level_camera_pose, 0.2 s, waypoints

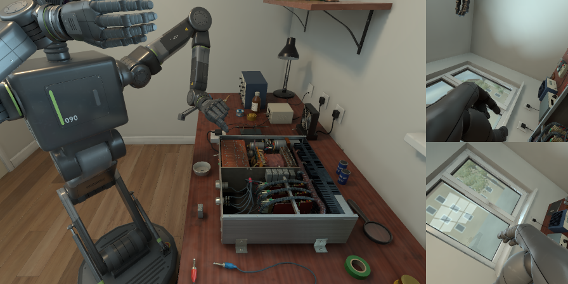R -139 20 505, 88 -9 46, 47 2 -88, 96, tips 15 -12 123, 21 106 124, 4 106 125, -13 107 122, -28 104 102. L 39 390 705, 64 50 -58, 8 71 70, 13, tips 15 -27 124, 15 -66 125, 7 -44 74, -10 -40 66, -21 -39 60. Camera 684, 0 54 84, 100 1 0
R465505376588491546547502412096t500500500i500500500m500500500r500500500l500500500 L510598426564550442508571570013t500500500i500500500m500500500r500500500l500500500

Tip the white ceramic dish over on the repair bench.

L505608435560563451506558581013m499500500
